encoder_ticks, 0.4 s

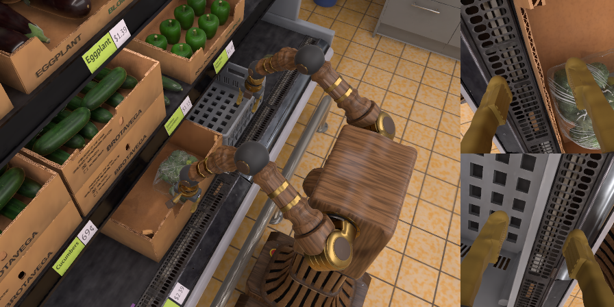R joints 129 0 -17 90 27 -34 58, 538 -338 192, 14 0 -99, -99 0 -14, 55. L joints 125 -14 -2 89 17 -27 86, 541 167 148, 14 0 -99, 99 0 14, 55. Torso joints 323. Camera 112 780 1493, 23 -54 -81, -89 -45 4
3513,2049,1851,3069,2352,1659,2711,55,3470,1894,2025,3062,2240,1739,3029,55,323

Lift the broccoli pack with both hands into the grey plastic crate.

3490,2053,1855,3052,2354,1665,2712,55,3445,1895,2021,3044,2240,1745,3029,55,323
